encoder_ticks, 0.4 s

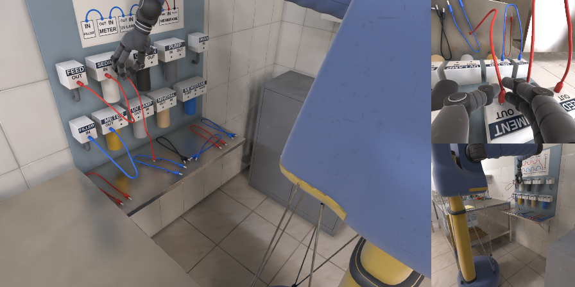R joints 95 14 -92 88 -65 -6 71, 873 191 1215, 28 35 -89, -10 94 34, 4, tips 0 -16 177, 15 6 178, -15 14 178. Torso joints 893. Base. Camera -124 678 1644, 58 -58 -57, -69 -73 4
3127,2206,1001,3051,1311,1980,2857,4,0,-16,177,15,6,178,-15,14,178,893,0,0,2048

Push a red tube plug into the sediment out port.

3128,2192,1011,3005,1281,2043,2853,0,0,-5,172,15,-2,174,-15,6,175,893,0,0,2048
